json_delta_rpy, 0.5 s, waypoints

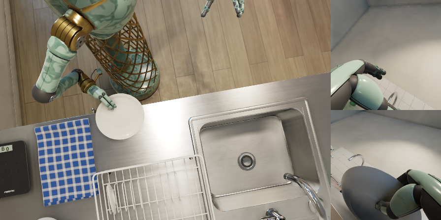R 233 -290 60, 88 -14 -46, 46 -6 89, 1, tips 13 32 103, 17 46 105, 3 46 104. L 411 105 384, 40 -91 6, -83 -39 -39, 81, tips 13 10 103, 18 -89 104, 3 -89 105. Camera 483 -280 1006, -7 10 -99, 82 57 0

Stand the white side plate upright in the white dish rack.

{"right": {"position": {"x": 25.7, "y": -15.1, "z": 62.7}, "rotation": {"roll": 3.5, "pitch": -3.6, "yaw": -3.9}, "grip": 0.00, "thumb": {"thumb_x": 1.1, "thumb_y": 14.9, "thumb_z": -5.9}, "index": {"index_x": -0.6, "index_y": -11.5, "index_z": -4.9}, "middle": {"middle_x": 0.4, "middle_y": -3.4, "middle_z": -2.1}}, "left": {"position": {"x": -0.3, "y": -0.1, "z": 0.0}}}
